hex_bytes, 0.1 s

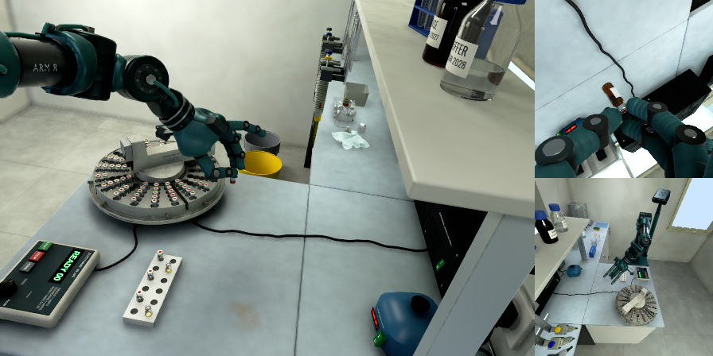R -22 431 680, 64 74 21, 29 -48 83, 1, tips 0 -12 144, 35 82 143, 12 10 147, -12 5 145, -35 82 143. Camera 1525, 6 55 83, 99 -11 0

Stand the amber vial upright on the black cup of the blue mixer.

6FF79B87C8337D2858FFF800800800800800800800800800800800800800800800
